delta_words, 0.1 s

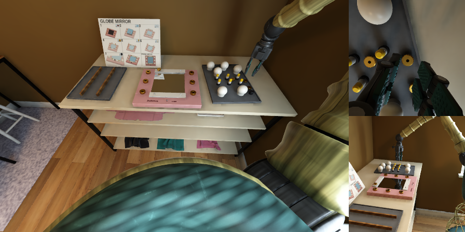R 466 429 680, 0 100 1, 86 0 -52, 30. Base. Head -19 52. Camera 521, 0 79 61, 100 0 0

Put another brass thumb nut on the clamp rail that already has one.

R down 13 away 1 B500500500 E500500
